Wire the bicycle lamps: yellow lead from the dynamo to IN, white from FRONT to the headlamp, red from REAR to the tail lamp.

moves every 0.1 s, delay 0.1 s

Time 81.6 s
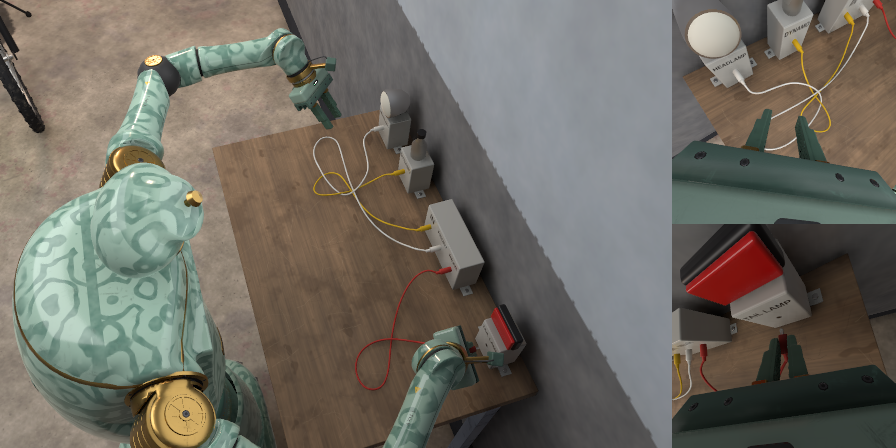C557 R571793362546577544529534410011e508753276 L497772502553580473455500411034e399730494

R506499502
R505500502
R505500502
R505500501
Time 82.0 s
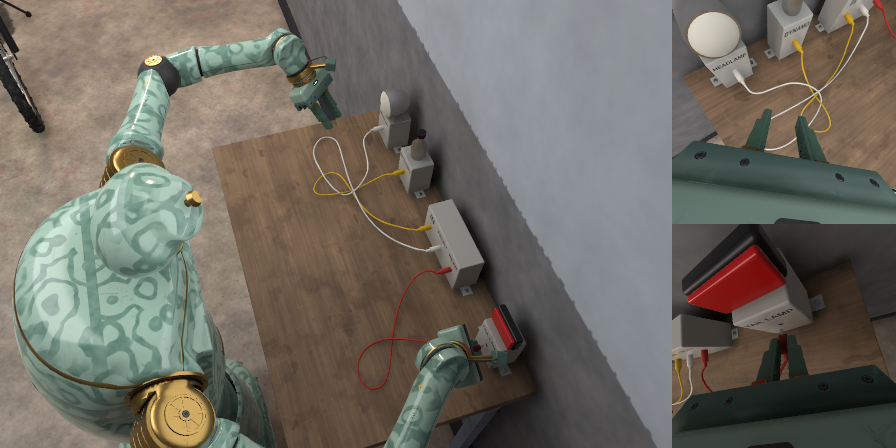C557 R573793363547577544528534410011e508753278 L497772502553580473455500411034e399730494

R505499501
R506499501
R506498502
R507498502
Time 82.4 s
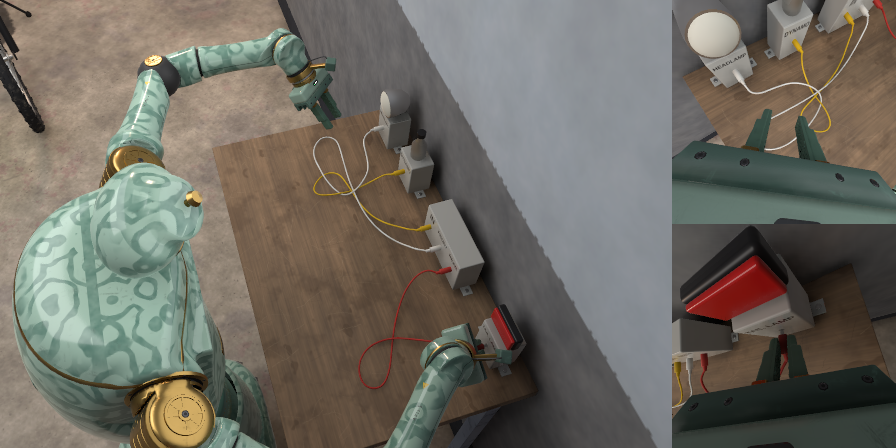C557 R575793363546577544528534410011e509753279 L497772502553580473455500411034e399730494

R509498502
R510498502
R511498503
R510498503
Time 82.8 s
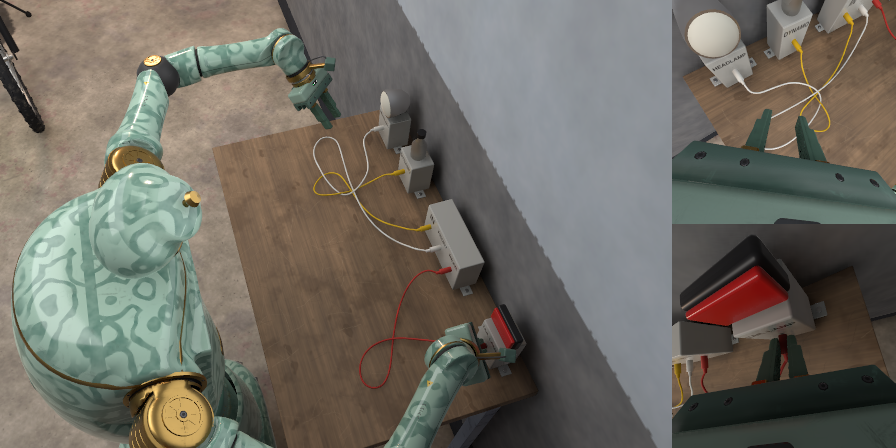C557 R577793364545578544528534410011e510752281 L497772502554580473455500411034e399730494

R501499500500500499500
hold
hold
hold
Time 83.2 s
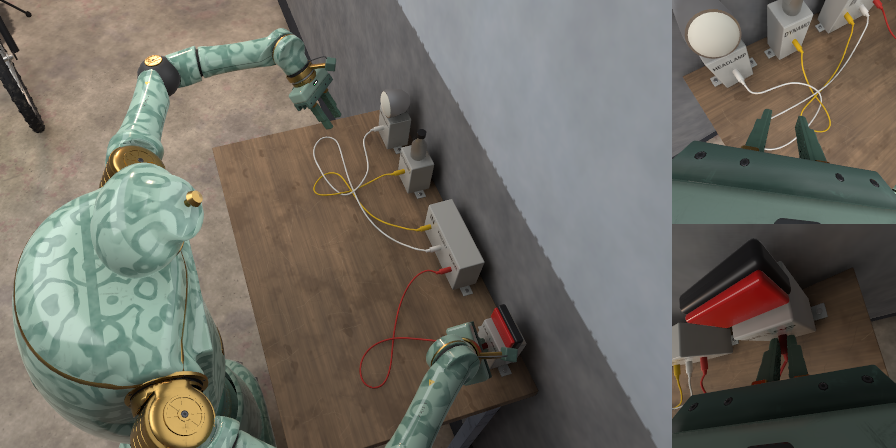C557 R577793364546578544528534410011e510752281 L497772502553580473455500411034e399730494

hold
hold
R500498500501501498500
R499498500
hold
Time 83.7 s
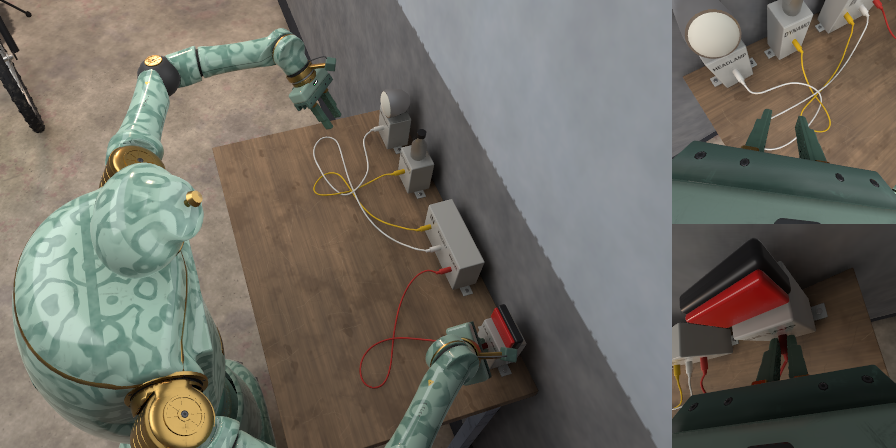C557 R577793364547577544528534410011e509753280 L497772502553580473455500411034e399730494

R498498500
hold
hold
R499499500
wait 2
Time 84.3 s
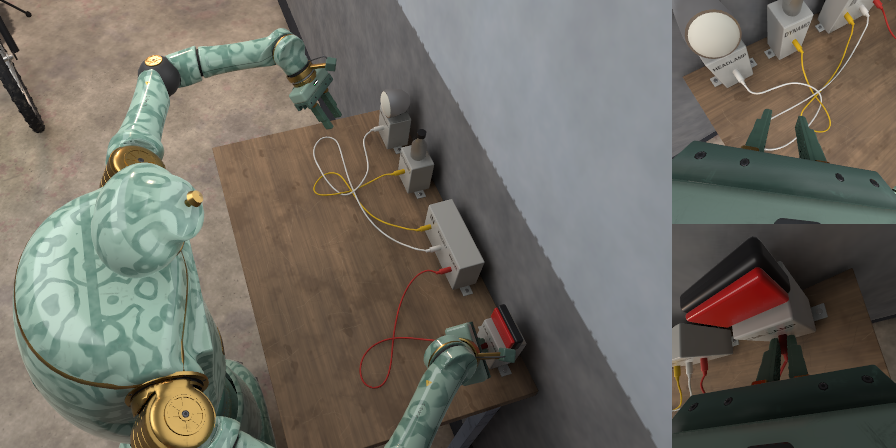C557 R577793364547577544528534410011e509753280 L497772502553580473455500411034e399730494

hold
R499499499500500500523
hold
hold
hold
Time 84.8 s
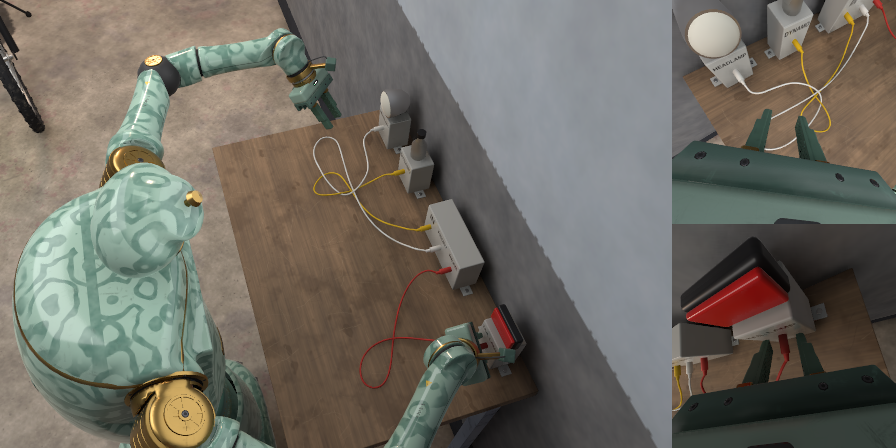C557 R576793364547577544528534410034e509753280 L497772502553580473455500411034e399730494

R498497498
R492489494499498500500
R485480491498496499500
R478474488498494498500
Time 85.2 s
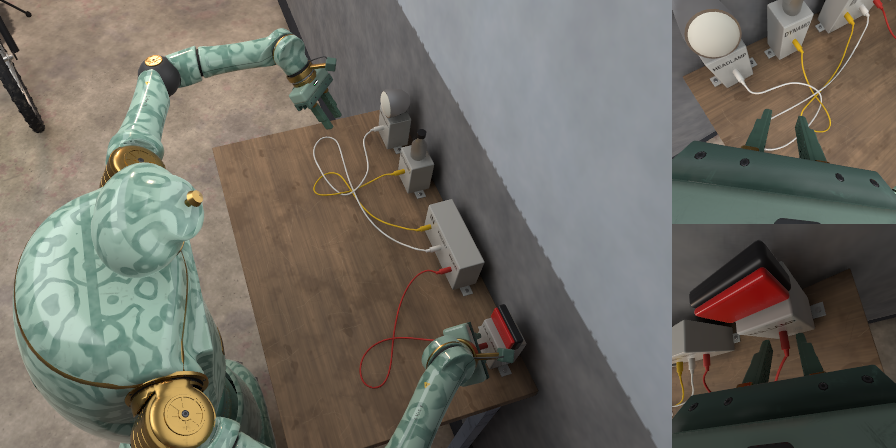C557 R573789362547577544531533411034e509751276 L497772502553580473455500411034e399730494

R472471489497492498500
R468470491496490498500
R468472493496489498500
R472478495496490499500
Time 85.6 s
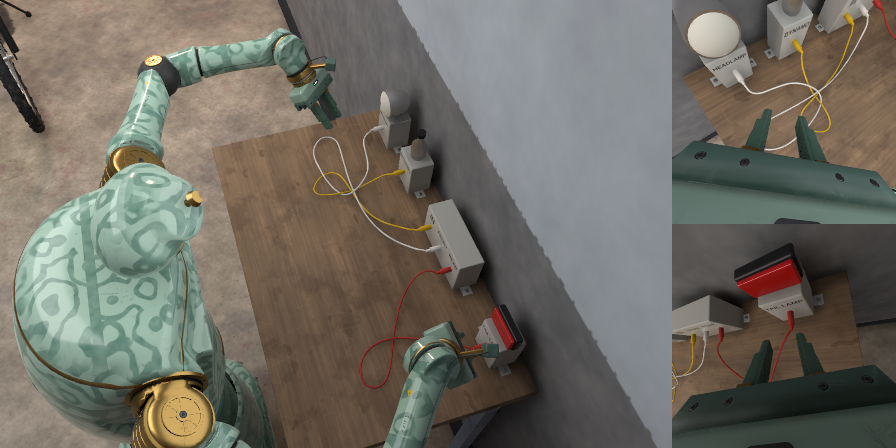C557 R561777358544577546543527414034e507744267 L497772502553580473455500411034e399730494

R478483497497493499500
R484488498498495500500
R490493499499497500500
R495496500499498500500
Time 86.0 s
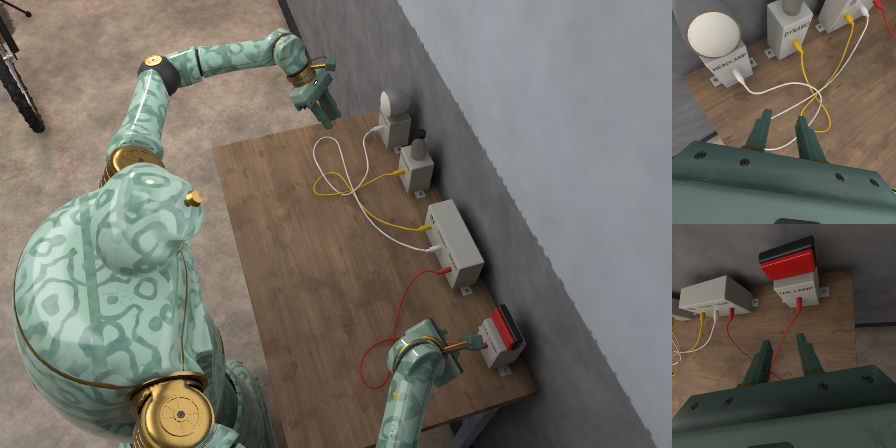C557 R554772357541578547550524417034e507741264 L497772502553580473455500411034e399730494

R498499500
hold
hold
hold
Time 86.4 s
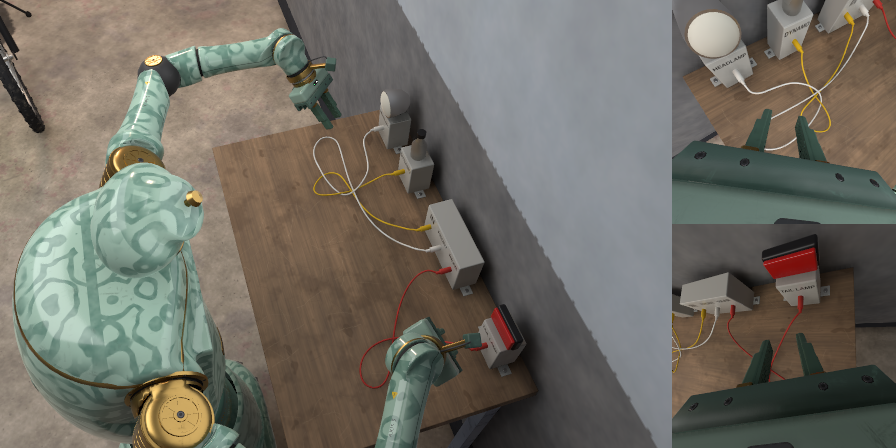C557 R554771357541578547550524417034e507741264 L497772502553580473455500411034e399730494

hold
hold
hold
hold
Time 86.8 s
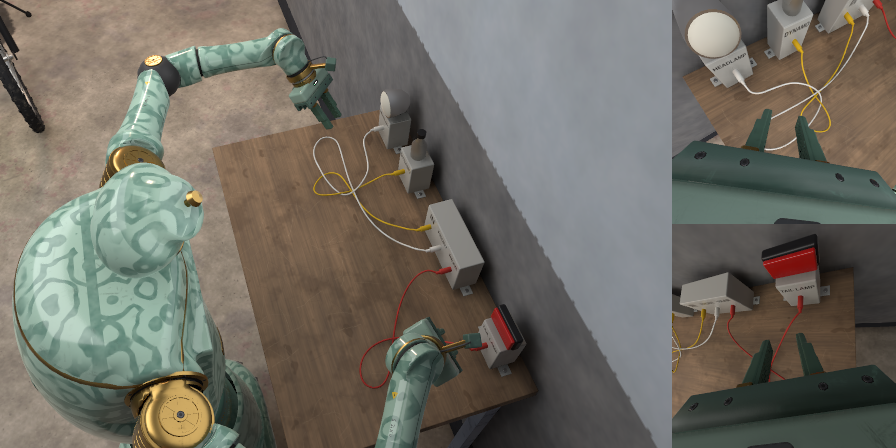C557 R554772357541578547550524417034e507741264 L497772502553580473455500411034e399730494

hold
hold
hold
hold
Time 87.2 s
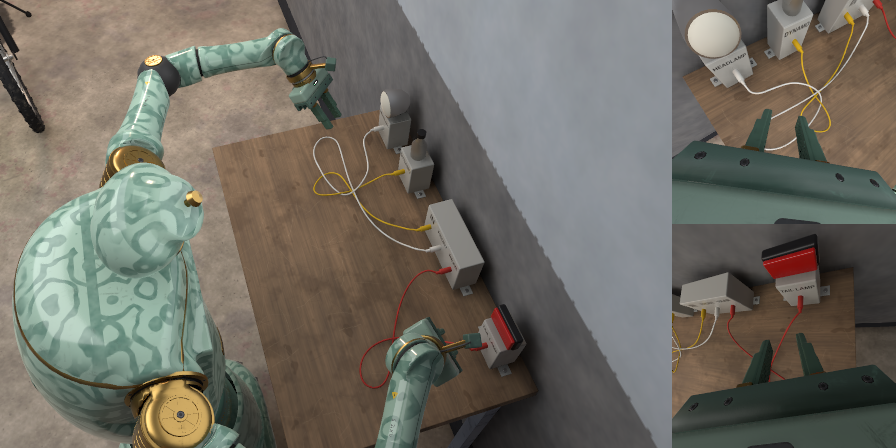C557 R554772357541578547550524417034e507741264 L497772502553580473455500411034e399730494

done
